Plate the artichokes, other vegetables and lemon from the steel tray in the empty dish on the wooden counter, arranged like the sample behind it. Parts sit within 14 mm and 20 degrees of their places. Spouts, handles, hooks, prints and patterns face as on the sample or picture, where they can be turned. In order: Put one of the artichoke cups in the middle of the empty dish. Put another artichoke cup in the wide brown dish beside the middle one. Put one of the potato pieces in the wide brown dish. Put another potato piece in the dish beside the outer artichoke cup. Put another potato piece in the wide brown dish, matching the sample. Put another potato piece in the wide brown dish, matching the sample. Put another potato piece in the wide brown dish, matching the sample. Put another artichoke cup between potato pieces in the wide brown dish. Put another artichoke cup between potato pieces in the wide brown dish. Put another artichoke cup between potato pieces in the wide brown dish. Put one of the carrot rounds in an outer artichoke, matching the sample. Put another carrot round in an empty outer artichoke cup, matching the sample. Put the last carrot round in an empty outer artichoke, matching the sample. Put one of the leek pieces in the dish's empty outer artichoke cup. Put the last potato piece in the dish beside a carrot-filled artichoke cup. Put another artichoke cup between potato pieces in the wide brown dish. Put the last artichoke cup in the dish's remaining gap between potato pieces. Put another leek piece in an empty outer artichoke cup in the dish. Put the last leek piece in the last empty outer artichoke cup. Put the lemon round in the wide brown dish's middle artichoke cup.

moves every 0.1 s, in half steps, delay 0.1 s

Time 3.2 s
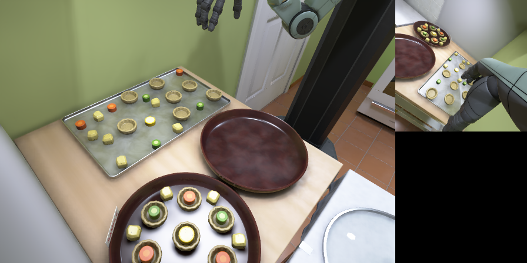C545 R524568441500600500433500426115t519487648i527625649m505626650r484626645e595576472

hold
B504500501
B513500502
B526500504
B538500507
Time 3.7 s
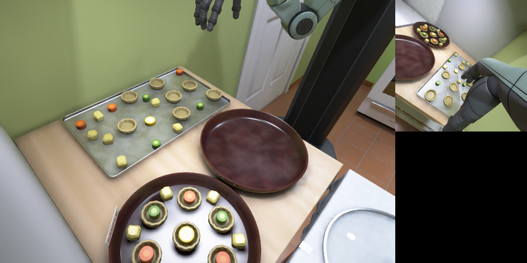C545 R522567438500600500433499426115t519487648i527625649m505626650r484626645e593576471

B546500509
B551501510
B553501510
B550500507
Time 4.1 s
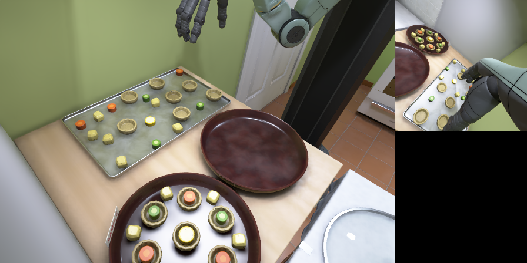C545 R509568417500600500436500423115t519487648i527625649m505626650r484626645e581576454

B544500506
B535500507
B524500505
B511500501
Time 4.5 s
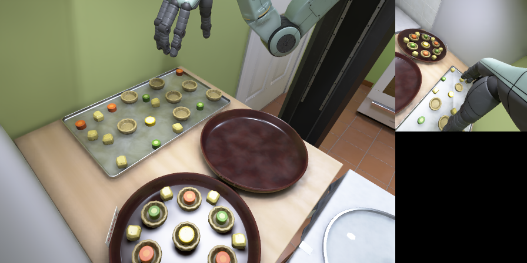C545 R498568400500600500437500422115t519487648i527625649m505626650r484626645e569576437

B502500494
B499500481
B499500472
R497502500 B500500473
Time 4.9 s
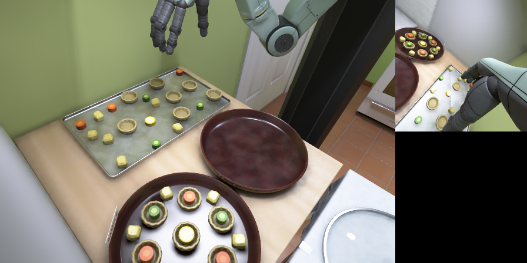C545 R496567405500600500434500425115t519487648i527625649m505626650r484626645e567576437

B500500485
R501500498
hold
hold
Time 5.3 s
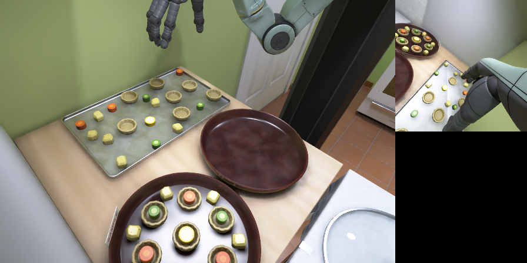C545 R494568410500600500431500427115t519487648i527625649m505626650r484626645e566576440

hold
hold
hold
Ri498500500m500485500r500494501
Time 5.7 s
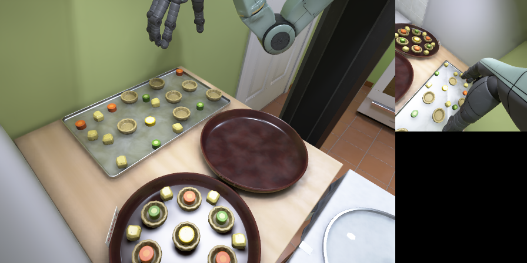C545 R494568410500600500431500427115t519487648i527625649m505626650r484626645e566576440

Ri495500500m500453488r500468498
Ri494500499m502433460r501430472
Ri494500499m503446443r503432442
Rm503475454r506462442
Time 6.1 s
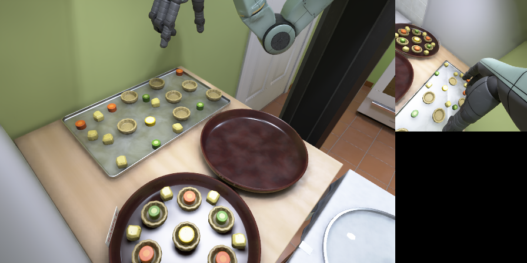C545 R494568410500600500431500427089t519487648i522624649m506565624r480570632e566576440

Rr503490466
hold
Rr500499494
hold
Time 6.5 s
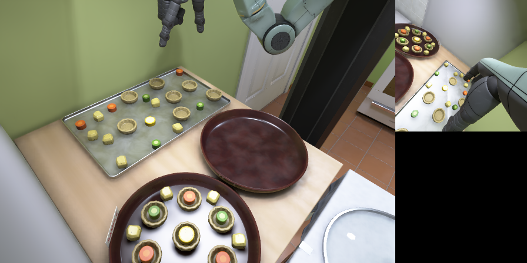C545 R494568410500600500431500427082t520487648i519625648m508553590r487548584e566576440

hold
R499512502500508500500t500502501i500492502
R495528504500518500500t500505501i500488502
R492544507499528502500t500508501i500486501
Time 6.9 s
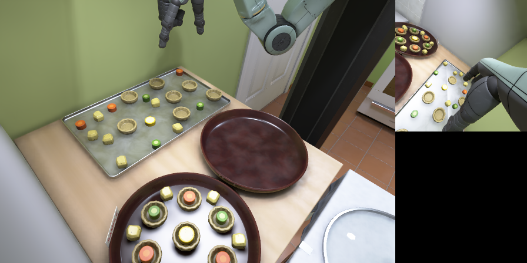C545 R494570410500600500428500430080t520488648i519620649m508553590r487548580e567577440

R488554509499534502500t500511501i500488500
R487562510500534503500t500510501i500490500
R485568509500536503500t500507499i500495500
R488574509500536503500t500505498i500495500
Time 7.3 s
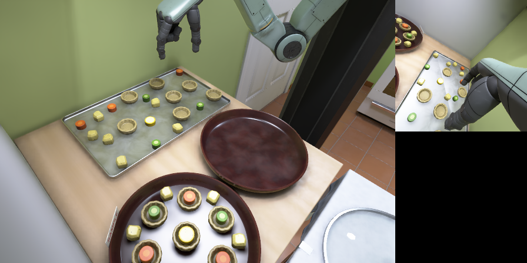C545 R491582412499600500413499450059t520501650i519605650m508553590r487548580e577582440

R488574509500536503500t500507499
R489572507500536503500t500504500
R494572505500536503500t500505500
R496566505500536503500i501497500m500500499
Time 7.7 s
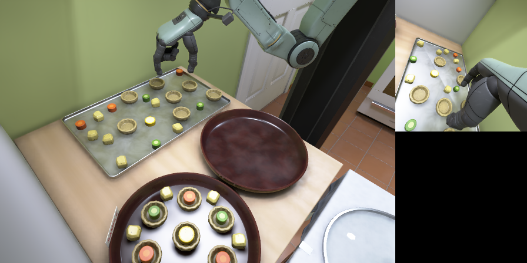C545 R488598414498600500403498476051t520507649i519601650m508553590r487548580e588587439

R496556502500534503500t500509500i501491500m500500497r500501498
R497542500500528503500t500502500i500501500m499500500r500501500
R500530500500522503500t500501500i500503500m500500501
R500514500499512502500i499505500r500500501
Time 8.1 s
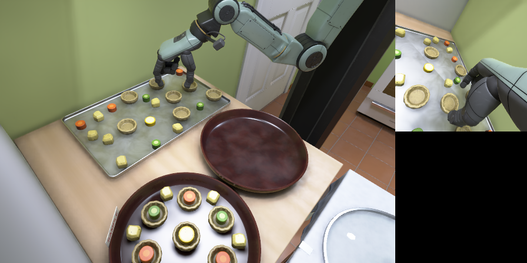C545 R488610415497600500400497502045t520512649i520599650m508553589r487549579e596589438

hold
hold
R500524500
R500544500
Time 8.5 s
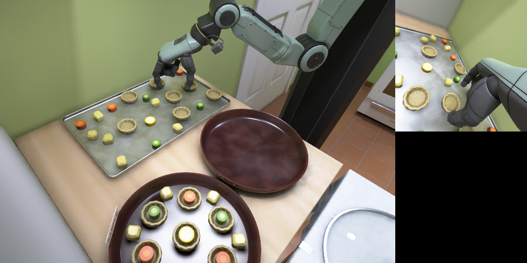C545 R487613414497600500400497503046t520512649i519601650m508553590r487549580e597589439

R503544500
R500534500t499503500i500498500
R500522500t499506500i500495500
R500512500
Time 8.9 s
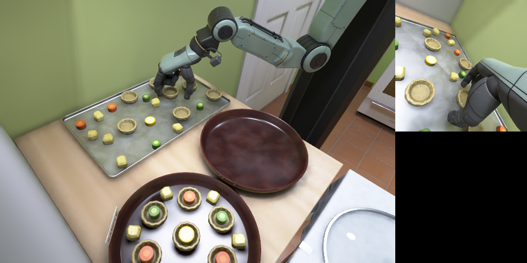C545 R487620414497600500400497503044t519513649i519600650m508553590r487549580e599590439

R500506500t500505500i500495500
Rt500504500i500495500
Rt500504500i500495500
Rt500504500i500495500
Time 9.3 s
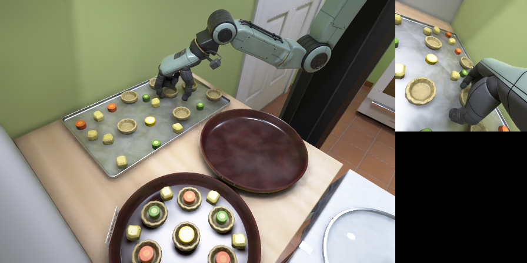C545 R487621414497600500400497503035t519519649i519593650m508553590r487549580e599590439

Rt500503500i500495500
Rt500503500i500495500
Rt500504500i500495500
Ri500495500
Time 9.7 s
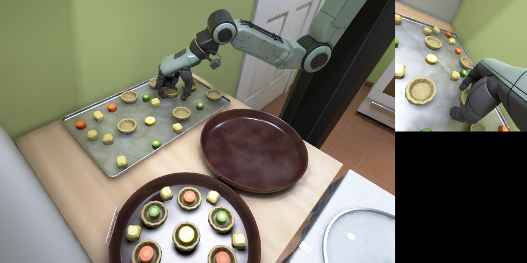C545 R487621414497600500400497503028t519523649i519588650m508553590r487549580e599590439

Rt501504500i501495500
R500498500t501500500i500502500
R500486500t501495500i500507500
R500468500t500491500i499511500
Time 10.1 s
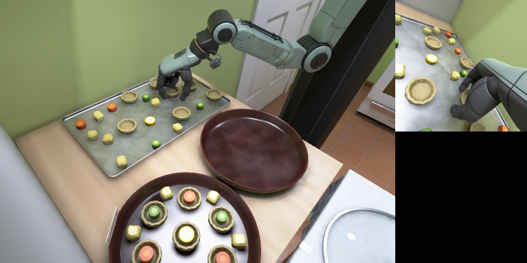C545 R488621414497600500400497503024t520526649i520585650m508553590r487549580e599590439

R500454500t500489500i500511500
R500452500t500490500i500510500
R500466500t500493500
R500486500
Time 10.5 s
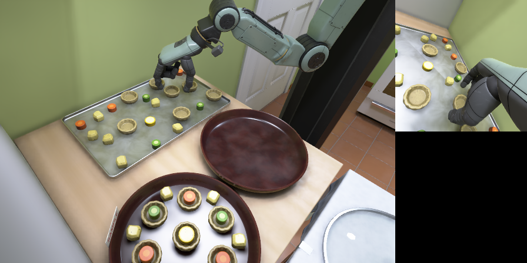C545 R487611414496600500400496503043t520514649i520599650m508553590r487549580e597589439

hold
hold
R498498506506502499500t500501500i500499500
R496496515513502500500
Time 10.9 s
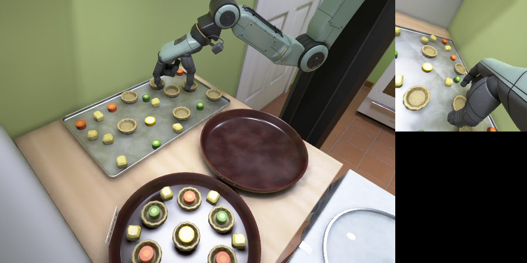C545 R488611415497600500400497503046t520512649i520601650m508553590r487549580e596589439

R493496522516500499500
R492498527518500499500
R493502522518502499500
R496504512513502500500
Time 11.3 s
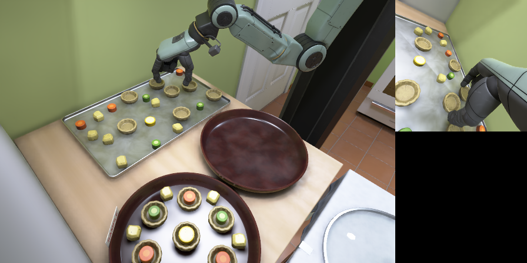C545 R486610420497599513400497504045t520512649i520600650m508553590r487549580e594588438

R499504504507500501500
hold
hold
hold
R500522500
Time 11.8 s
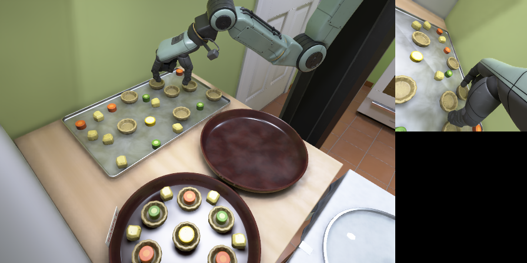C545 R486611422497598517400496504045t520512649i520600650m508553590r487549580e594588437

R499544502
R499544502
R500534500t500502500i500499500
R501522498t500505500i500495500
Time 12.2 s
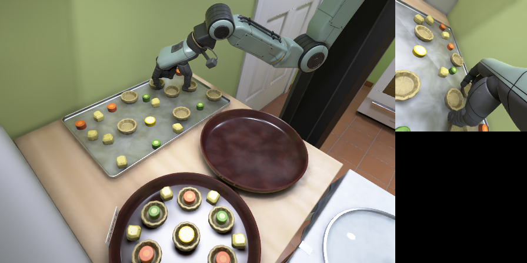C545 R485618422497598518400497504045t520512649i520600650m508553590r487549580e596589438

R501512498
R500504500t500505500i500495500
Rt500504500i500495500
Rt500504500i500495500
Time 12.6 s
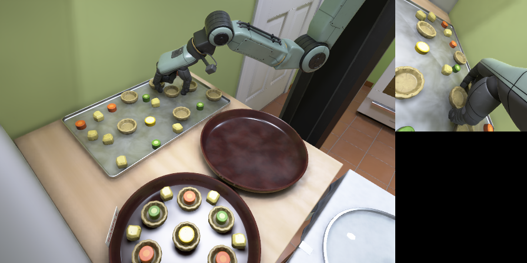C545 R486621422497598518400497504037t520517649i520595650m508553590r487549580e597589438

R500500500t500504500i500495500
Rt500504500i500495500
Rt500501500i500498500
R500496500t500504499i500495499m500500497r500500498
R500480500m500499496r500500496
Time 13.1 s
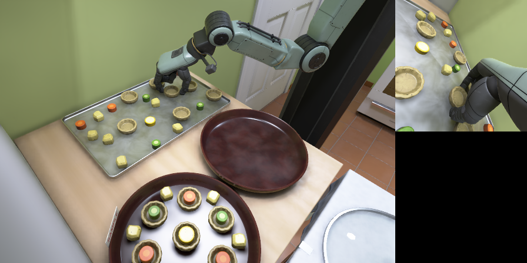C545 R486621422497598517400496504032t519520649i520590650m508553590r487549580e597589438

R502460497500498500500t500506499i500494499
R517446485500490500500m500500496r500500496
R533442470500484500500m500500496r500500497
R552452452501480498500m500500496r500500497
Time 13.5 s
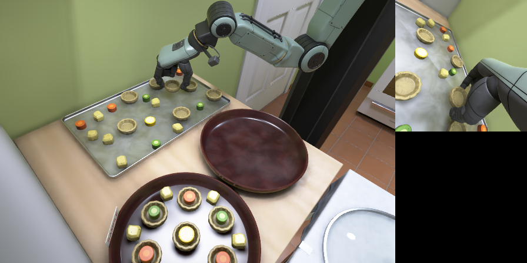C545 R487614420496598517400496500030t519521648i519589650m508552585r487549575e596589438

R566468437501476498500m500500497r500501497
R572482430500476500500
R575492429498476499500
R575498429500476497500
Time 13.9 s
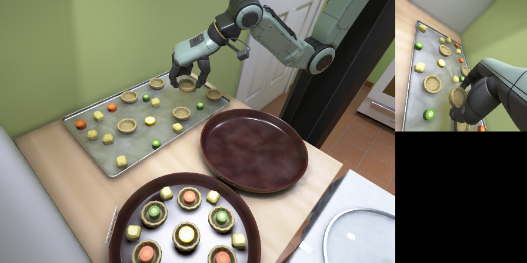C545 R500606407493598517401496483030t519521648i519589650m508552581r487550572e603590437

R575500429500476497500
R576502428498476499500
R576502428498476499500
R575500429500476497500
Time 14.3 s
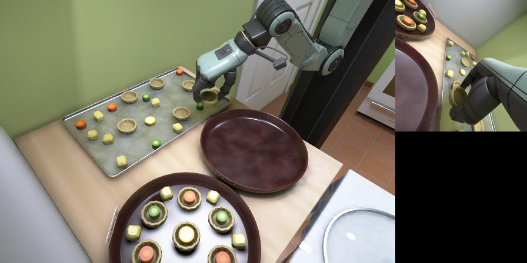C545 R517605392490598516406496466030t519521648i519589650m508552581r487550571e612592439

R575502429500474497500
R574506428498474499500
R574508428498476499500
R566516437498476499500
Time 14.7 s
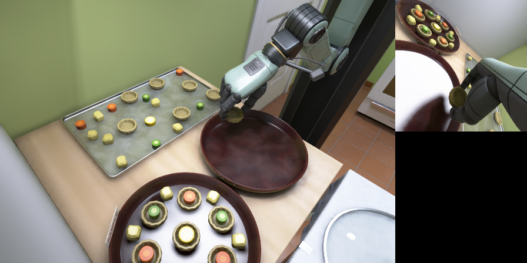C545 R533606376487598514414496448030t519521648i519589650m508552581r487550571e616592441

R555522449498476499500
R537526465498480499500
R522526482500484497500
R509518492
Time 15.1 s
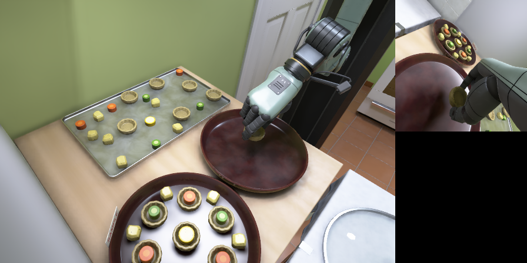C545 R546610364485598511425496434030t519521648i519589650m508552581r487550571e619592443

R501506498498498499500
hold
hold
R500518497
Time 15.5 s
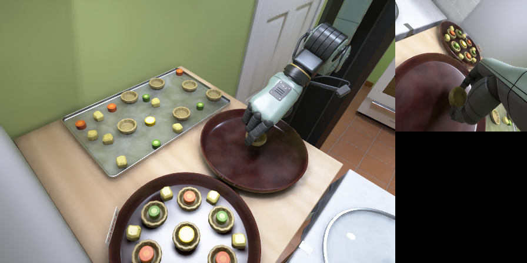C545 R546612363486598511427497432030t519521648i519589650m508552581r487550571e620592444

R498536496
R498536499
R500528500t500504500i501496500m500501499
R502518501t500501500i500499500m500500499
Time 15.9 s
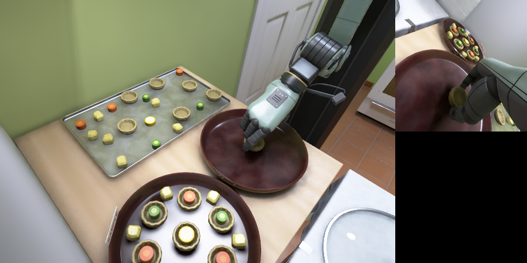C545 R546618363486598511427497432030t519521648i519589650m508552581r487550571e621592445

R500508500t500499500i500501500m500499500
Rm500499501
R500500500t500499500i500501500
Rt500499500i500501500
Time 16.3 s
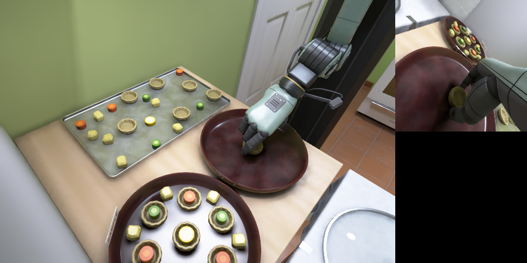C545 R546620363486598511427497432032t519520648i519590650m508552581r487550571e621592446

Rt500497500i500503500
Rt500494500i500507500m500500502r500499502
Rt500495500m500500505r500499505
Rt500497500m500500506r500499506
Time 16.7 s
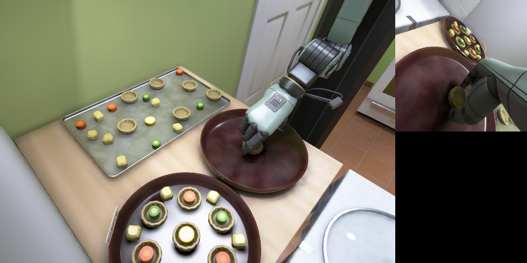C545 R546620363486598511427497432037t519517648i519594650m508552581r487550572e621592446

R500496500m500501505r500500505
R500480500m500501504r500500504
R494460501
R472450504497506500500
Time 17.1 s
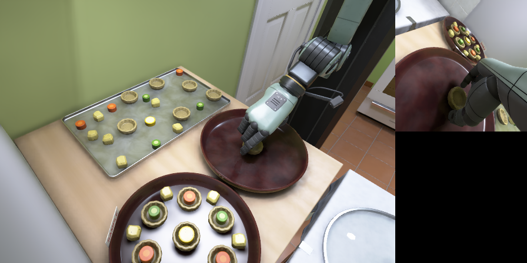C545 R546619363486598511427497432042t519514648i519598650m508552588r487549578e621592446

R447450510497512498500t500499500i500502500
R422460513495516496500t500498500i500503500
R402474515497518498500
R397488516496520499500t500498500
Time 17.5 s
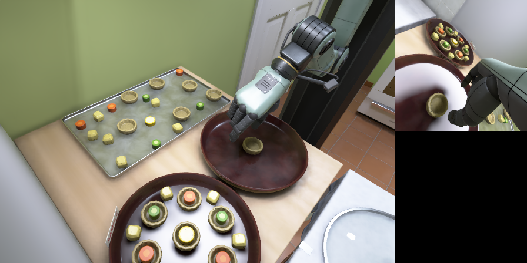C545 R535608365488599509422496438044t519513648i519599650m508553589r487549580e614592438

R394494516496520499500
R394498516496518499500
R394500516496518499500
R395500517496520499500
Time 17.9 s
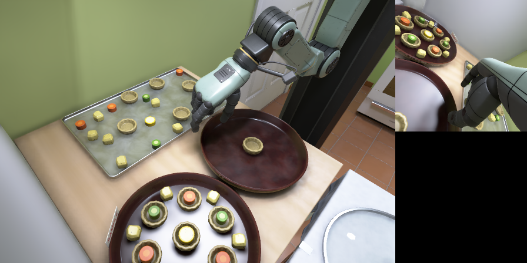C545 R512606368491599507414496450046t519511649i519600650m508553589r487549580e601589430

R395500517494520501500
R394500516494518501500
R394500516496518499500
R394502516496518499500
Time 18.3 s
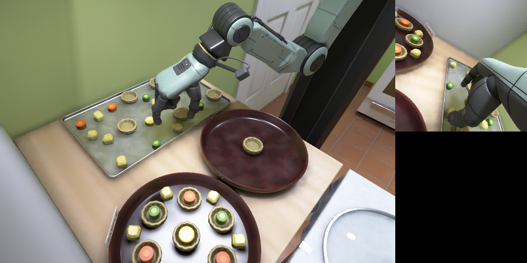C545 R488607372494600504407496463046t519511649i519600650m508553589r487549580e586584425

R397504516494520501500
R408508514494520501500
R422512513496518502500
R445516508497514500500
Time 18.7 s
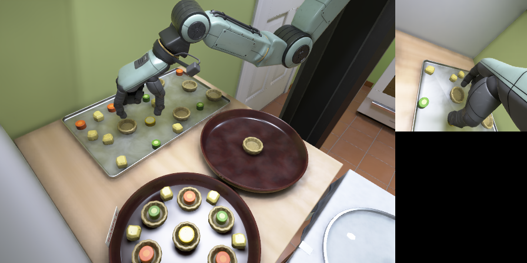C545 R466607376497600501403497477046t519511649i519600650m508553589r487549580e571576421

R466518504497512500500
R484512501
hold
R501500498
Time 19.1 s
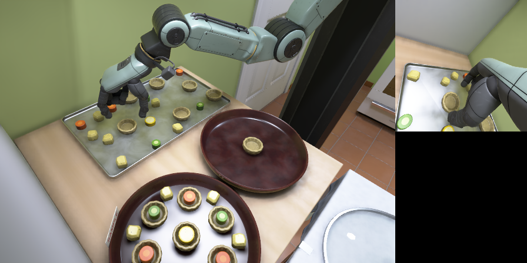C545 R457611377498600499401498486046t519511648i519600650m508553589r487549580e565572420

hold
R500504500
R500524500
R500542500
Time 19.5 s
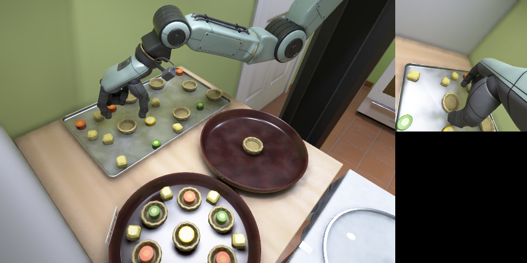C545 R457611377497600500401497486046t519511648i519600650m508553589r487549580e565572420

R500544500
R500536500t500503500i500498500
R500524500t500506500i500495500
R500512500
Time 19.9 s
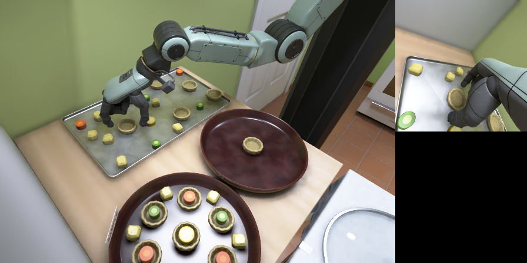C545 R457620377497600500401497486046t519512649i519600650m508553589r487549580e566573421

Rt500505500i500495500
Rt500504500i500495500
R500500500t500504500i500495500
Rt500504500i500495500
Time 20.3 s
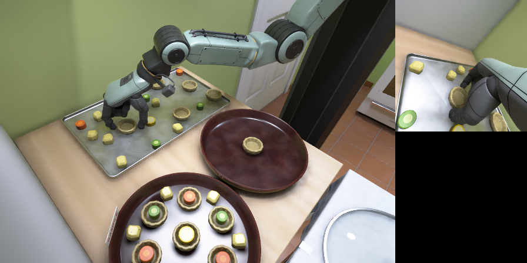C545 R457621377497600500401497486036t519518649i519594650m508553589r487549580e566573421

Rt500504500i500494500
Rt500499500i500498500
R500496500t501504499i501495499m500500498r500500498
R500480500m500499496r500500496
R504460498t501507499i501495499
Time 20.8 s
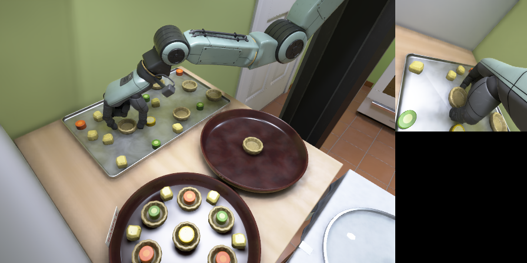C545 R457621377497600500401497486032t519520649i519590650m508553589r487549579e566573421

R523444493500488500500t500506500m500500496r500500496
R544440486500476500500m500500496r500500497
R567452479500470500500m500500496r500500497
R588468472500468500500m500500497r500501497
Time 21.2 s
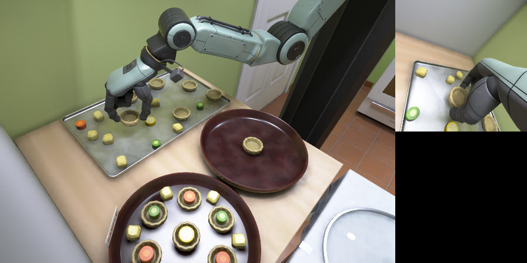C545 R462610375496600499403496477030t520521649i520589650m508552584r487549574e568575422

R599484468500466500500
R603494466500466497500
R603498466500466497500
R601500467500466497500
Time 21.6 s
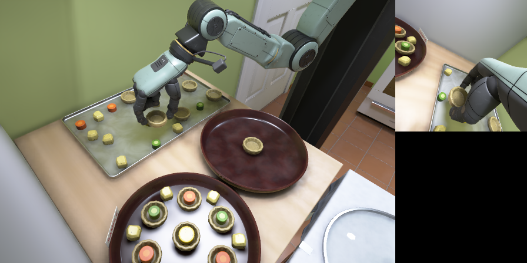C545 R482605369496600498411495454030t520521649i520589650m508552581r487550571e580582424

R601502467500466497500
R603504466500466497500
R601506467501466498500
R599510468501464498500
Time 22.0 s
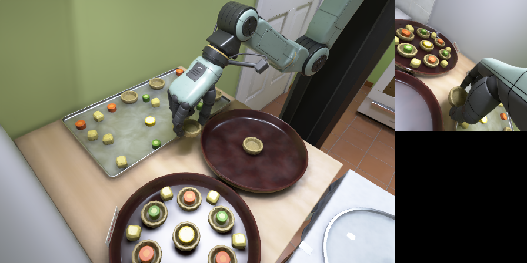C545 R505605361497600497426496433030t520521649i520589650m508552581r487550571e592587427

R589516470500464497500
R575520475500468497500
R551526484500472497500
R527528491500478497500
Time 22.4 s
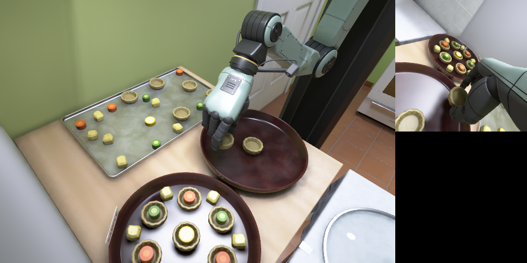C545 R524608355497600497446496416030t520521649i520589650m508552581r487550571e601589430

R510518497498488499500
hold
hold
hold
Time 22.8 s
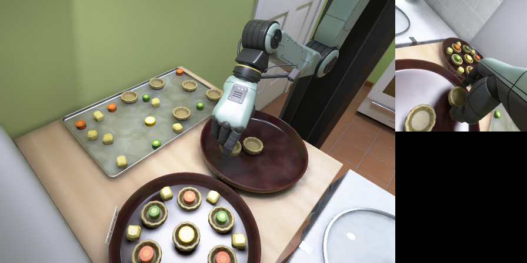C545 R528612354498600497455496411030t520521649i520589650m508552581r487550571e602590432

R498518499
R498536499
R501538498
R501528498t500504500i500496500
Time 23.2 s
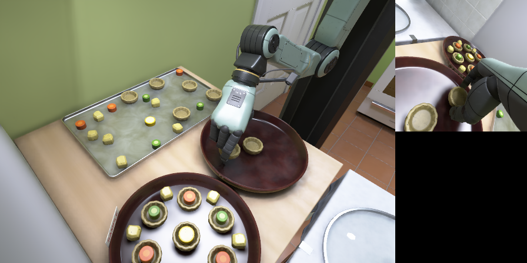C545 R528616354498600497455496411030t520521649i520589650m508552581r487550571e603590432

R500516500500500500500t500501500i500499500
R500508500t500499500i500501500
hold
R500500500t500499500i500501500
